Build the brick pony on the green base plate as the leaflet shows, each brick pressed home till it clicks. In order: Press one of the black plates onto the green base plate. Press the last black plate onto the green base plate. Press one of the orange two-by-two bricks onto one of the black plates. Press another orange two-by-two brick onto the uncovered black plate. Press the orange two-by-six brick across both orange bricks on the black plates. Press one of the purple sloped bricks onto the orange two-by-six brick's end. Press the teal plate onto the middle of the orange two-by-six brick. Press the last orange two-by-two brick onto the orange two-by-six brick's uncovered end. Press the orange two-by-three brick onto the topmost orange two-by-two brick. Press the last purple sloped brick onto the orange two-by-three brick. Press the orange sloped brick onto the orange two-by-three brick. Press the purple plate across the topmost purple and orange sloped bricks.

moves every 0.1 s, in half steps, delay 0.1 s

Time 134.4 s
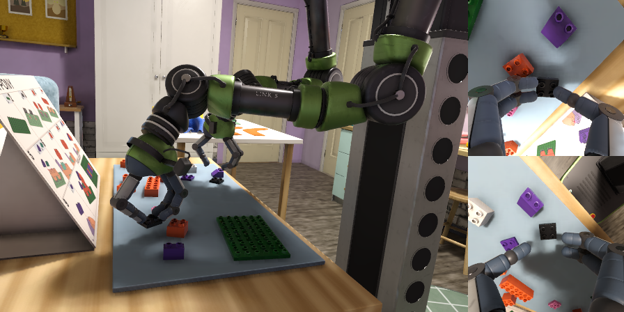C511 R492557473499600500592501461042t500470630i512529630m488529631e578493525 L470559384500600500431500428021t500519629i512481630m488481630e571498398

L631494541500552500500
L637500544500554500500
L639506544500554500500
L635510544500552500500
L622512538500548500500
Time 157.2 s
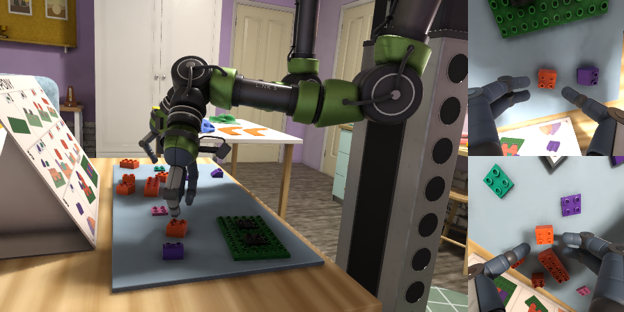C511 R457556468500600499596499472043t500469629i512530631m488529631e556500504 L480556389500600500493500400044t500531630i512470631m488470631e572498400

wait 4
R504502497 L502500500
hold
R504502497
hold
hold
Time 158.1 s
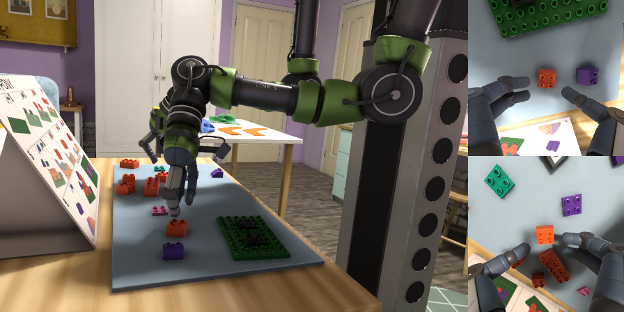C511 R457556468500600500596500472043t500469629i512530631m488529631e556500504 L480556389500600500493500400044t500531630i512470631m488470631e572498400

L502514500
L502528500
L500544500
L500550500t500495500i500504500m500505500
L502548500i500505500
L502540500t500494500i500505500m500505500
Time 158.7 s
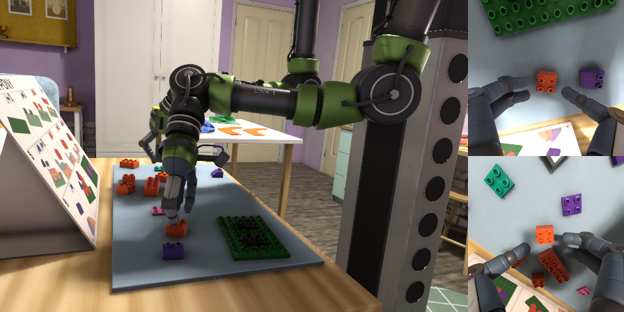C511 R457556468500600499596500472043t500469629i512530631m488529631e556500504 L479560388500600500493500400042t500530630i512471631m488471631e571498400

L504528501t500494500i500505500m500505500
Lt500494500i500505500m500505500
L502508502t500494500i500505500m500505500
Lt500499499i500501500m500501499
Lt500494496i500503498m500504498
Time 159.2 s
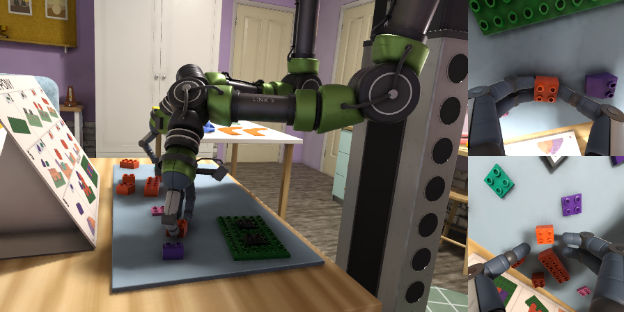C511 R457556468500600499596500472043t500469629i512530631m488529631e556500504 L479565388500600500493500400028t500523631i512478631m488478631e571498400

Lt500488493i500507497m500508496
Lt500484491i500511495m500511495
Lt500486492
hold
L504498501m500512496
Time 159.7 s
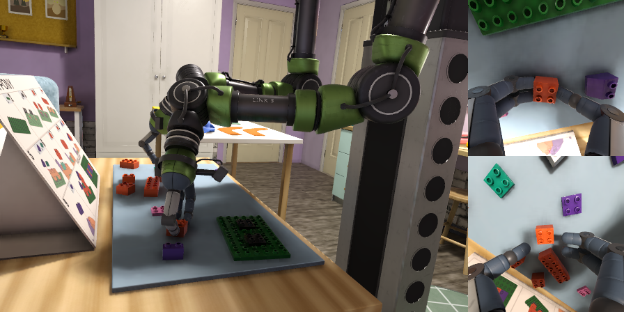C511 R457556468500600500596500472043t500469629i512530631m488529631e556500504 L479566388500600500493500400026t500521628i512478630m488478630e570498400

L504492501500502500500t500487494
L511486502500510500500
L519480505500518500500
L532476509500534500500
L543476513498546500500
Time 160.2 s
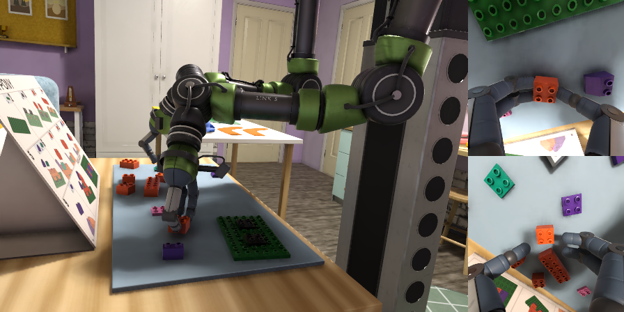C511 R457556468500600499596500472043t500469629i512530631m488529631e556500504 L480564389500600500487500401026t500521628i512478630m488478631e572498400

L556480517498560500500
L564484520500570500500
L570490521500578500500
L573492522500582502500
L573492522500582502500
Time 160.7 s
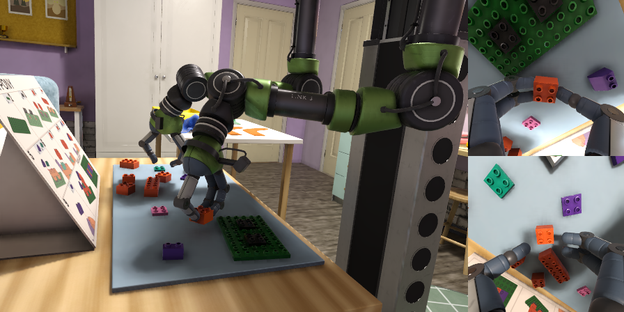C511 R457556468500600499596500472043t500469629i512530631m488529631e556500504 L491560392501600500448500414026t500521628i512478630m488478631e588500399

L573492522500582502500
L571494523500580500500
L568494521500578500500
L562496520500570502500
L553496515500560502500
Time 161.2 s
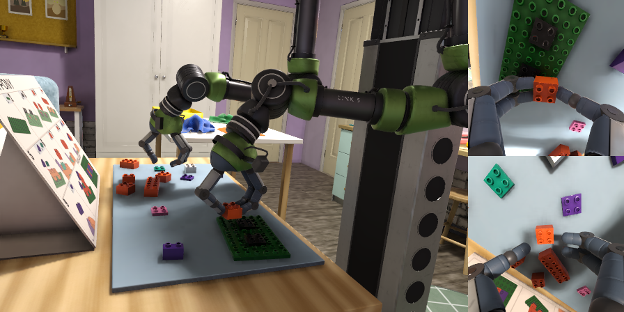C511 R457556468500600499596500472043t500469629i512530631m488529631e556500504 L504558396501600500412500452026t500521628i512478630m488478631e608498396

L541498513500544502500
L528500510500530500500t500488494i500511495m500512494
hold
L509502505500508500500
hold
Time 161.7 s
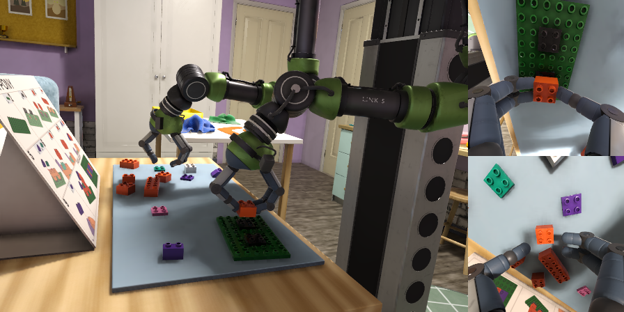C511 R457556468500600500596500472043t500469629i512530631m488529631e556500504 L510558397500600500403500476026t500521628i512478630m488478630e618495396

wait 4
L503504504
L503504506
hold
hold
hold
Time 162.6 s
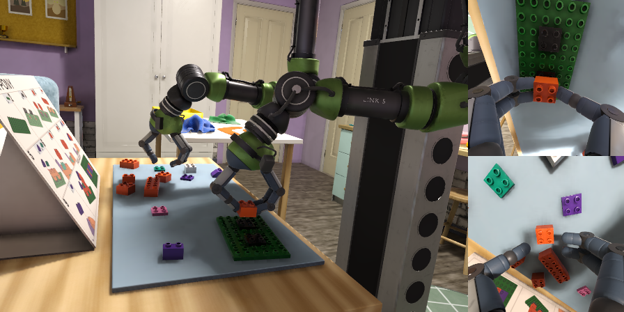C511 R457556468500600500596500472043t500469629i512530631m488529631e556500504 L510558398500600500403500477026t500521628i512478630m488478630e618495396

hold
L504514501502500498500
L504524499501500494500
L504528499
L504526501
L504522501
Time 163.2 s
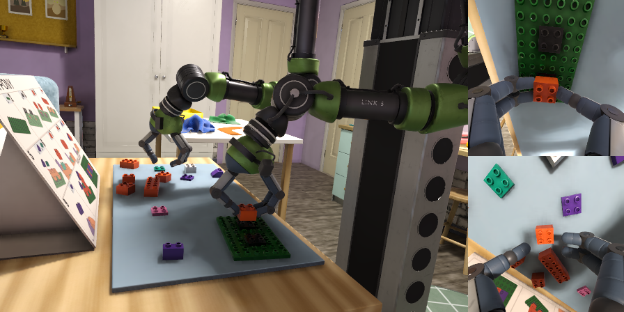C511 R457556468500600500596500472043t500469629i512530631m488529631e556500504 L510560397502600500403502477026t500521628i512478630m488478630e617496396

L502520502
L502522502t500488495
L504524501
L504524501
hold
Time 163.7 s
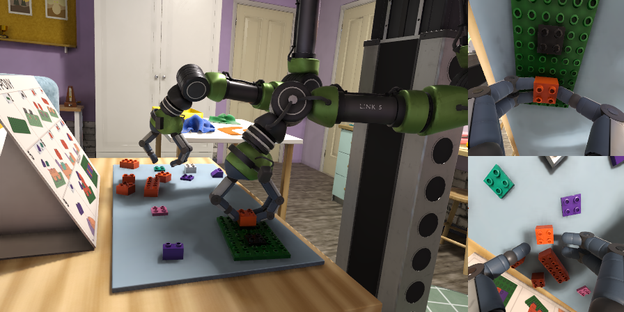C511 R457556468500600499596500472043t500469629i512530631m488529631e556500504 L510563397502600500403502477025t500521628i512478629m488478629e616496396

hold
Lt500487493i500510497m500511497
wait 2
R502514500500502500500 L505510503t500494498i500506499m500506499
R502528498502504500500 L505506503t500500501i500501500m500501500
R500542498 L505504503t500502500i500499500m500499500
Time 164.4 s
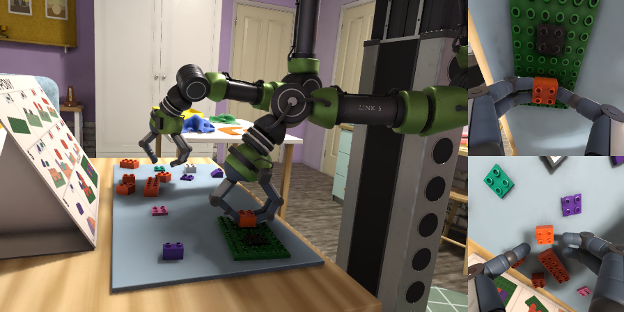C511 R457556468500600499596500472043t500469629i512530631m488529631e555500504 L510563397502600500403502477026t500520627i512477629m488477629e616496396

R500550498t500504500i500496500m500496500 Lt500503500i500498500m500498500
R502546500500502500500t500505500i500495500m500495500 Lt500503500i500497500m500497500
R504540501t500505500i500495500m500495500 Lm500498500
R504528501t500505500i500495500m500495500 Li500499500
R504518501t500505500i500495500m500495500 Lt500503501i500500501
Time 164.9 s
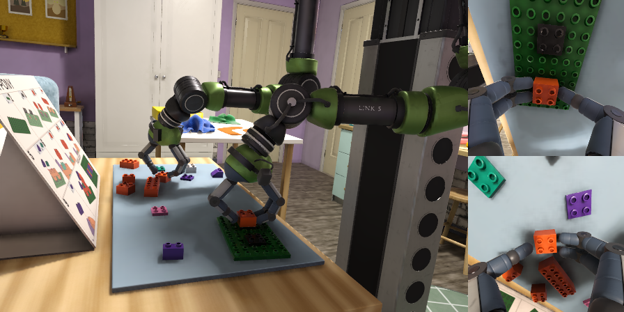C511 R457564467501600500595500470035t500473629i512526631m488525631e554500503 L510564397503600500403503477033t500524628i512474629m488474629e616496396

Rt500505500i500495500m500495500 Li500500501m500500501
Rt500499500i500498500m500498500 L502502502t500503501m500499501
Rt500505497i500497498m500497498 Lt500502501i500499501
Rt500511494i500493496m500493496
Rt500515491i500490495m500490495
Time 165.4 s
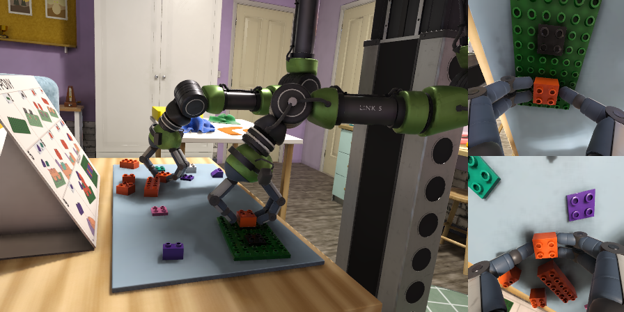C511 R457566467500600500595500470028t500477629i512522630m488522630e554500503 L511564397503600500403503477037t500527629i512474630m488473630e616496396

Rt500514493
Ri500490496m500490496 Lt500503500i500497500m500497500
R504498499i500489496 L503496504
R504490497m500489496 L503490504
R509478492500498502500 L502476502
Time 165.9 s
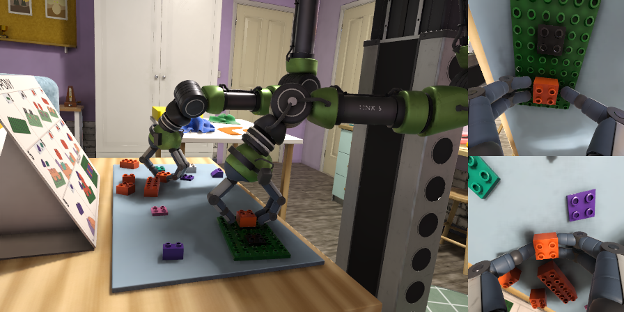C511 R457566467501600500595500470026t500479628i512522630m488522630e554500503 L510563397503600500403503477042t500530629i512471631m488471630e616496396

R515466483500496502500 L504462499500498500500
R527458465500494500500 L509448490500494500500
R539456445500490500500 L514438477500488500500
R554462422500486500500 L525436455500480500500
R567472406500482500500 L534438436500472500500
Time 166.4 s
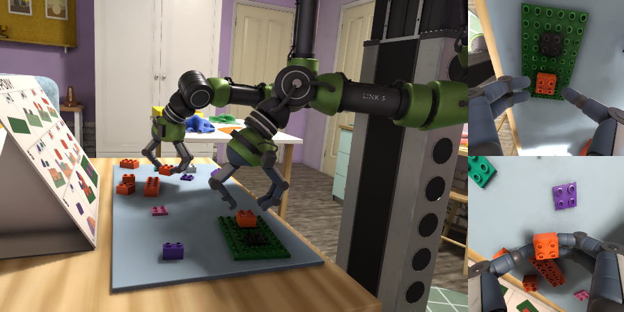C511 R461559462500600500596500473026t500479628i512522630m488522630e555500504 L511554395502600501404503474043t500531629i512470631m488470630e618495397

R575480392500480500500 L541442416500464500500
R582488385500480500500 L547446403498456502500
R585492378498480498500 L551450394498452500500
R587496378498478498500 L553452390498450500500
R587496378498478498500 L554454388498450500500
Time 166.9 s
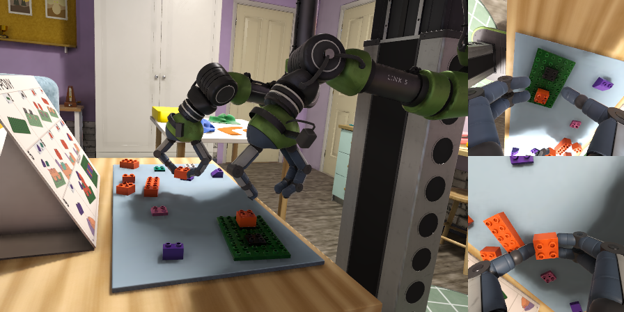C511 R474555441500600501599501486026t500479628i512522630m488522630e554500505 L519543379501600502413502450043t500531629i512470631m488470630e622494404

R587496378500478498500 L554454386498450500500
R587494378500478500500 L554454386498450500500
R587494376500478498500 L554454386498450500500
R587494378500478500500 L545462407498458500500
R582496383500478498500 L530476438
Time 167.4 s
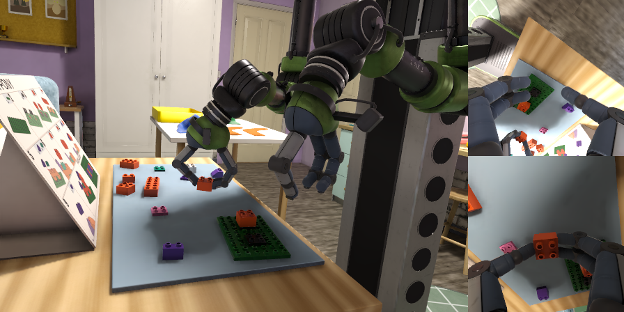C511 R490554418500600501600500500026t500479628i512522630m488522630e550500498 L528534357500600502434502425043t500531629i512470631m488470630e618494414

R563498415
L509498490
Rt500512495i500489495m500489495
R508500497498498500500
hold
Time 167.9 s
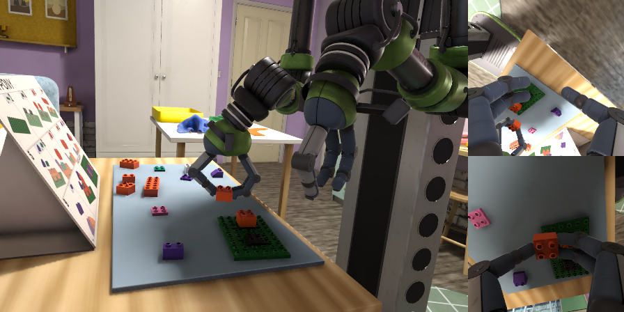C511 R499553404500600501600500508026t500479628i512521630m488521630e548499489 L531531351500600501441501420043t500531629i512470631m488470630e614495416

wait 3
R502502502 L504502499
L504502499
hold
hold
R507502495 L504502499500498500500
R512502490500498500500 L506502497
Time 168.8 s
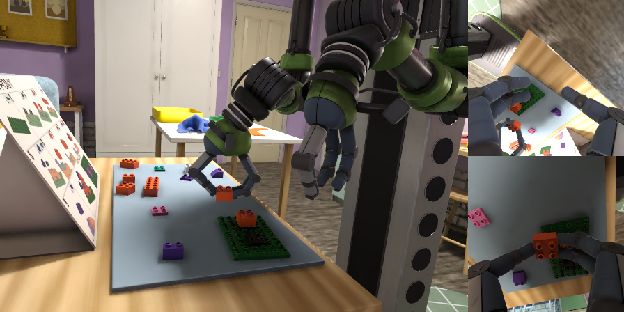C511 R499553404500600500600500509026t500479628i512521630m488521630e548499490 L531531351500600501441501420043t500531629i512470631m488470630e614495416

R512502488
hold
hold
hold
hold
R507500495500498500500 L491496495498490500500
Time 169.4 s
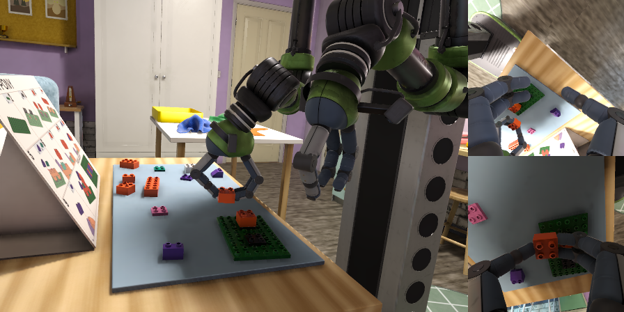C511 R500554403500600500600500510026t500479628i512521630m488521630e548499489 L531531351500600501441501419043t500531629i512470631m488470630e613495416

R514500486500496500500 L480490487496480501500
R527502467500494500500 L469484475496468501500
R538504449500490500500 L467480461498462500500
R551508429500486500500 L472476444498458500500
R559512417500484500500 L482474426500456500500
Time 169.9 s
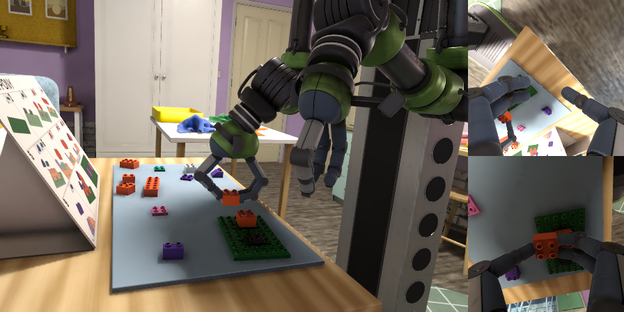C511 R503554399500600500599500512026t500479628i512521630m488521630e548498486 L527529348500600500452500412043t500531629i512470631m488470630e609497412

R560518419500484500500 L495474408500458500500
R553520430500488498500 L509476393500460500500
R540518449500490498500 L523478383498466500500
R527516467 L535480379498470500500
L541482382498476500500
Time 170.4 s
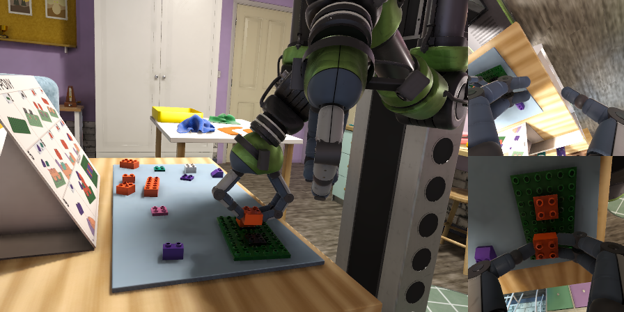C511 R513557384500600501598500521026t500479628i512521630m488521630e548496475 L525524330500600500477500403043t500531629i512470631m488470630e594499403

L543486393500482500500
L534490423498488500500
hold
hold
L506500497
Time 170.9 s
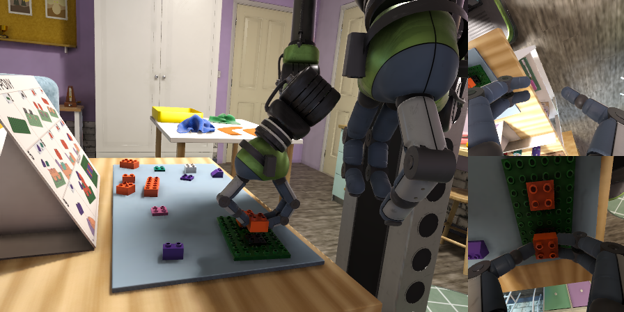C511 R514558382501600500597499523026t500479628i512521630m488521630e548495473 L531522312500600500489500401043t500531629i512470631m488470630e586500395

hold
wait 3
L502500502
L501500504
hold
hold
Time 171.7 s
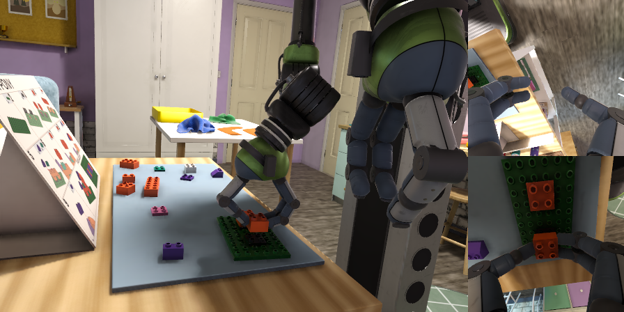C511 R514558382501600500597499523026t500479628i512521630m488521630e548495473 L532521311500600499490499401043t500531629i512470631m488470630e586500394

hold
hold
R502512502
R502524502500500498500 L504500501
R502528502
R502524502
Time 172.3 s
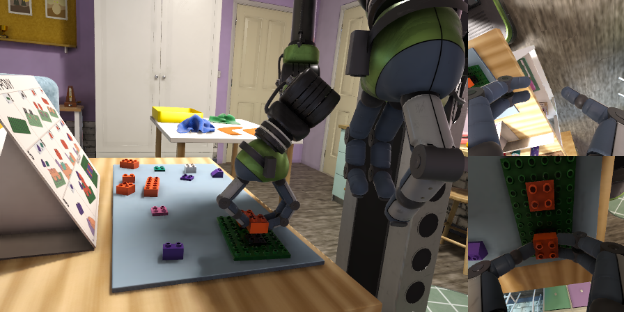C511 R514559382501600500597499523026t500479628i512521630m488521630e548495473 L531521311500600499490499401043t500531629i512470631m488470630e586500394

R503520504
R503520504
R503520504
R503522504
R503522504
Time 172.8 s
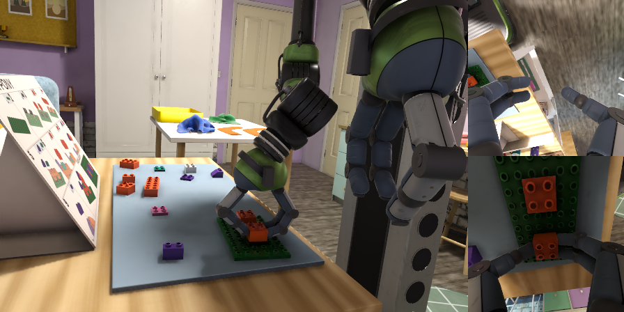C511 R514562382501600500597499523025t500479628i512521629m488521629e548495472 L531521311500600499490499401043t500531629i512470631m488470630e586500394

hold
Rt500511496
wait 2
R503510504502500500500t500506498i500494498m500494498
R503504504t500500499i500499500m500499500
Rt500499500i500501500m500501500
Rt500498500i500502500m500502500
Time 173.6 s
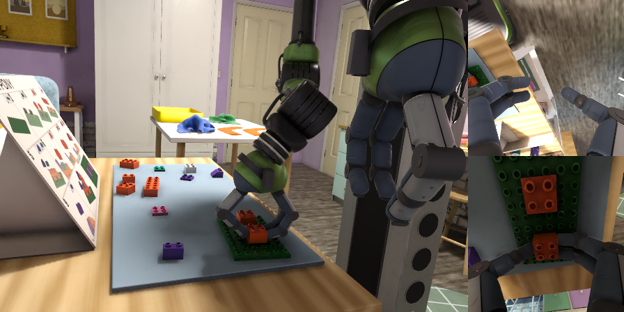C511 R514563382502600500597498523027t500477628i512522629m488522629e548495472 L531521311500600499490499401043t500531629i512470631m488470630e586500394

R503502504t500497500i500503500m500503500
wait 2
Rt500498501i500501501m500501501
Ri500501501m500501501
Ri500502501m500502501
Rt500496501i500504501m500504501
R502496502
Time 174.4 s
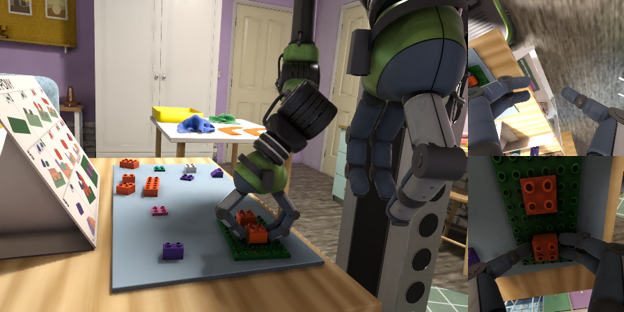C511 R514564382502600501597498523036t500473629i512526630m488526630e548495472 L531521311500600499490499401043t500531629i512470631m488470630e586500394

R502488502
R501474504
R499462506
R492452513
R482448525500502500500
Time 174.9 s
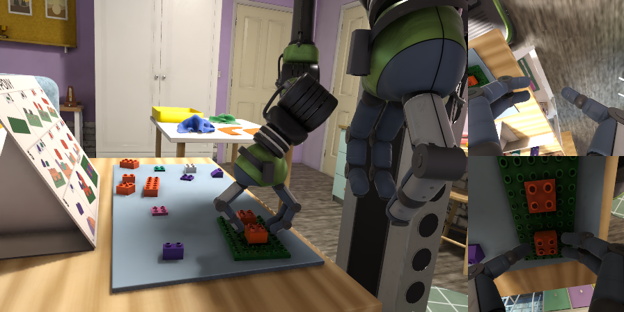C511 R514559382502600500597498523042t500470629i512529630m488529630e548495473 L531521311500600499490499401043t500531629i512470631m488470630e586500394

R463454545
R446464564
R426478581500502500500
R413490596500502502500
R406498605
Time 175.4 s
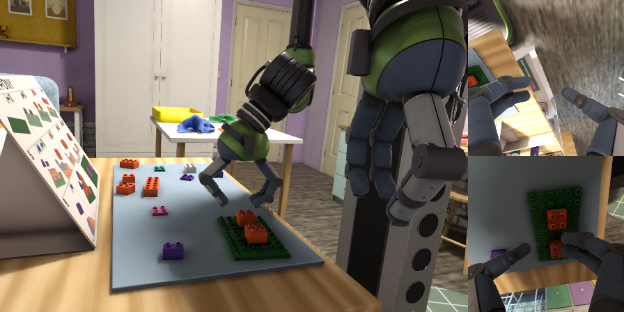C511 R505552392502600500598498522042t500470629i512529630m488529630e547497480 L531521311500600499490499401043t500531629i512470631m488470630e586500394

R403502609500502502500
R403504609500504502500
R403506609
R401508610
R401510610500502502500
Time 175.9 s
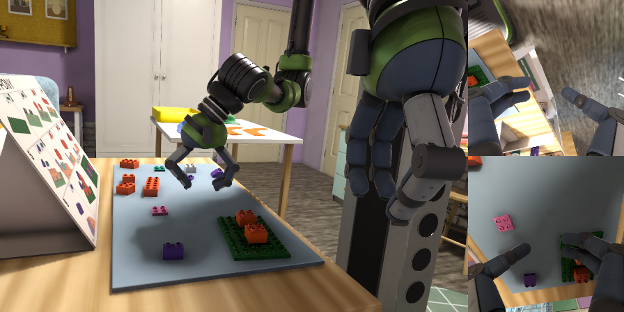C511 R486552412502600500598498520042t500470629i512529630m488529630e547499492 L531521311500600499490499401043t500531629i512470631m488470630e586500394

R401510610
R403510609500504502500
R404512607
R408512605501504504500
R416510593
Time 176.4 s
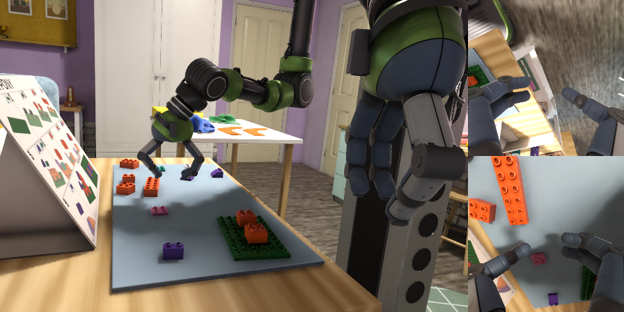C511 R467554432501600500598499518042t500470629i512529630m488529630e549500499 L531521311500600499490499401043t500531629i512470631m488470630e586500394

R430510579
R449508557500502502500
R466506540
hold
hold
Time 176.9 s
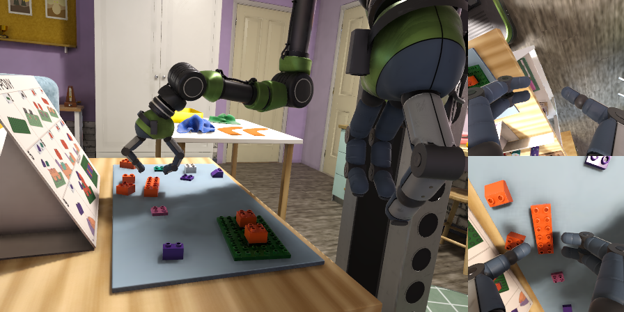C511 R455555445500600500599500517042t500470629i512529630m488529630e548500499 L531521311500600499490499401043t500531629i512470631m488470630e586500394

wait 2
R502502502
hold
R502504502
R502516502t500503500i500498500m500498500
R502528502t500502500
R502544502t500503499
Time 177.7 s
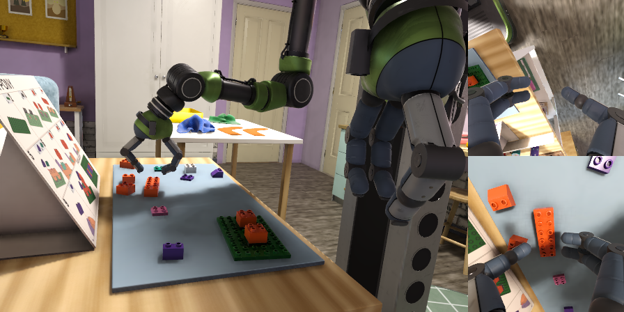C511 R454556446500600500599500517041t500471629i512529630m488529630e548500499 L531521311500600499490499401043t500531629i512470631m488470630e586500394

R502550502t500503500i500497500m500497500
R502548502t500505500i500495500m500495500
R502540502498500500500
R502528500t500504500i500495500m500495500
R504520501t500504500i500495500m500495500
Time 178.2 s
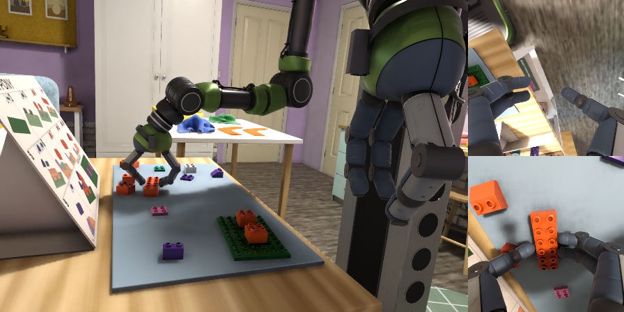C511 R454564446500600500599500517030t500476629i512524630m488524630e547500499 L531521311500600499490499401043t500531629i512470631m488470630e586500394

Rt500501500i500499500m500499500
Rt500506497i500496498m500496498
Rt500511494i500492496m500492496
Rt500514492i500490495m500490495
hold
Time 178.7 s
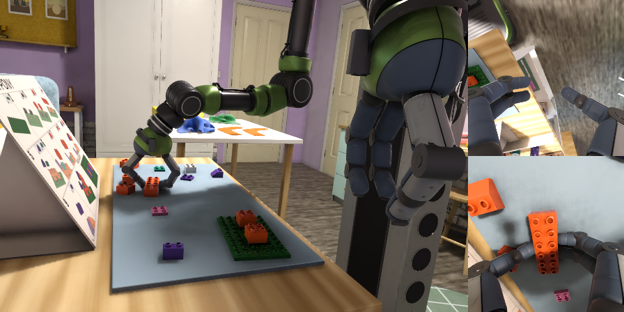C511 R454566445500600499599500517026t500478628i512522630m488522630e547500499 L531521311500600499490499401043t500531629i512470631m488470630e586500394

Ri500490496m500490496
hold
R504498501
R504492501
R508480497
R512468490
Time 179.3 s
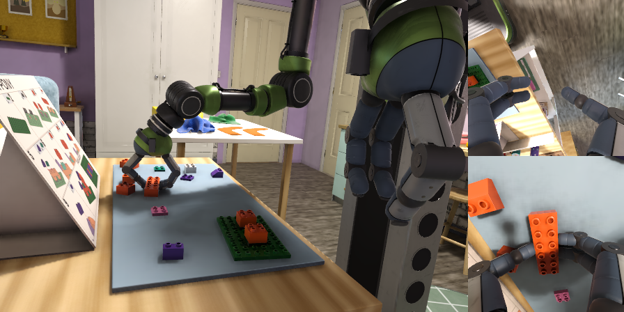C511 R454566446500600500599500517026t500479628i512522629m488522629e547500499 L531521311500600499490499401043t500531629i512470631m488470630e586500394

R525462478
R540460463500498500500
R561466443
R581474428
R595482415500498500500
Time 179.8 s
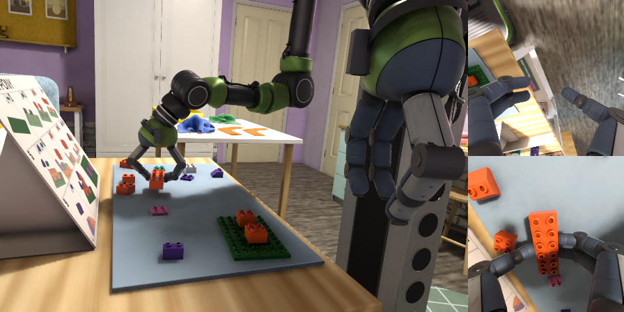C511 R459559441500600500598500517026t500479628i512522629m488522629e549500500 L531521311500600499490499401043t500531629i512470631m488470630e586500394

R602488408500496500500
R606492405
R608492403
R607492401500498500500
R607492401500496500500
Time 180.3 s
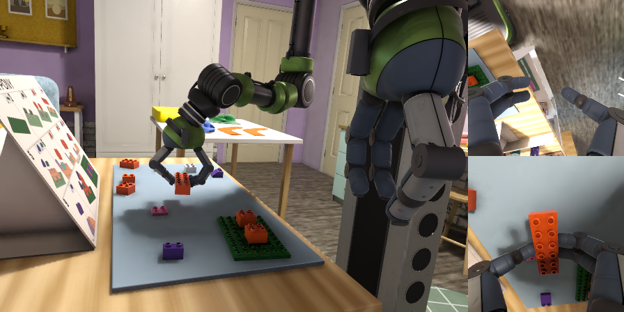C511 R477556424500600500598500519026t500479628i512522629m488522629e550500499 L531521311500600499490499401043t500531629i512470631m488470630e586500394

R607492401
R608492403
R608492403500496498500
R604494408
R593494416
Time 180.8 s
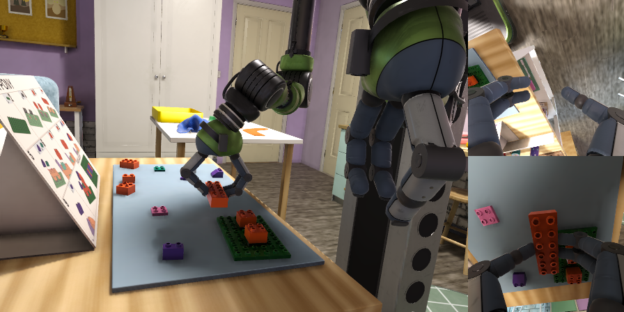C511 R497554405499600500598501521026t500479628i512522629m488522629e548499491 L531521311500600499490499401043t500531629i512470631m488470630e586500394

R580496430
R560496447
R543498464498498498500
R525500482
hold
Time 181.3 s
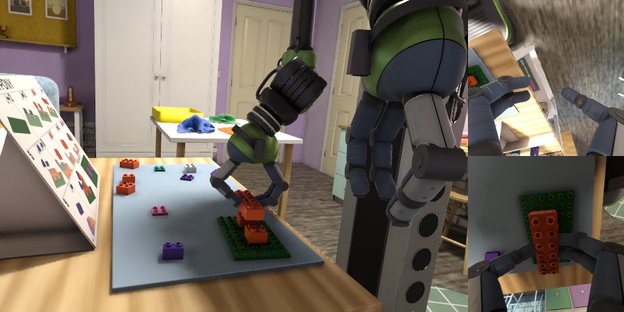C511 R511553391500600500598500522026t500479628i512522629m488522629e548497482 L531521311500600499490499401043t500531629i512470631m488470630e586500394

hold
R504500501
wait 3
R502514502
R502524502502500498500
R502528502
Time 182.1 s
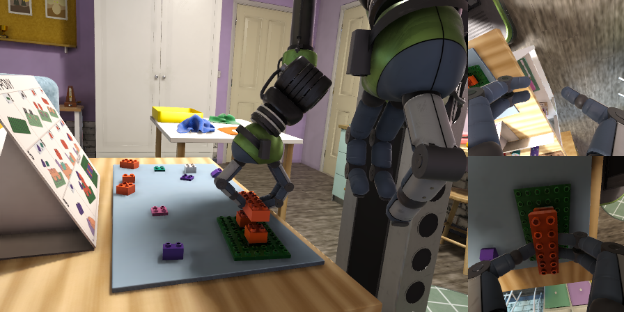C511 R512553390500600499597500523026t500479628i512522629m488522629e549497481 L531521311500600499490499401043t500531629i512470631m488470630e586500394

R502524502
R502520502
R502518502
R503518504t500512495i500489496m500489496
R503522504
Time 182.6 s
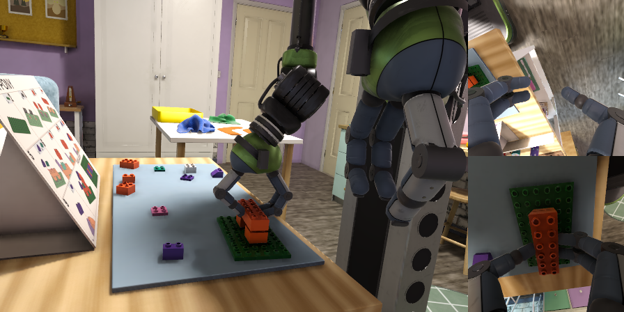C511 R512557390501600500597499523026t500479627i512522629m488522629e548497480 L531521311500600499490499401043t500531629i512470631m488470630e586500394

R503526504
R503530504
R503530506t500512494i500490497m500490497
hold
hold
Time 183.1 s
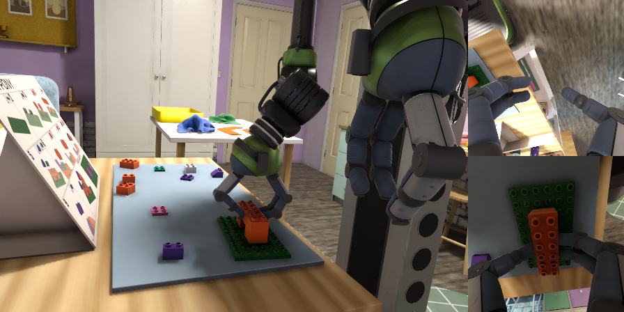C511 R512559390501600500597499523025t500479627i512522629m488522629e548497480 L532521311500600499490499401043t500531629i512470631m488470630e586500394

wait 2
R505512505t500506498i500494499m500494499
R505504503t500500501i500499500m500499500
Rt500499500i500501500m500501500
R503502504t500498500i500503500m500503500
Ri500502500m500502500
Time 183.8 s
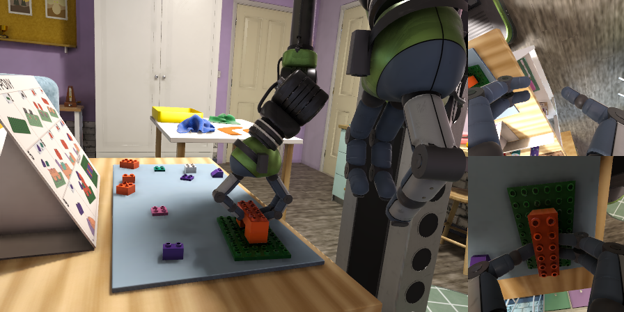C511 R512559390502600500597499523028t500478627i512523629m488523629e548497480 L531521311500600499490499401043t500531629i512470631m488470630e586500394

R503500504
hold
hold
hold
R502496502t500497500i500503500m500503500
R502488502
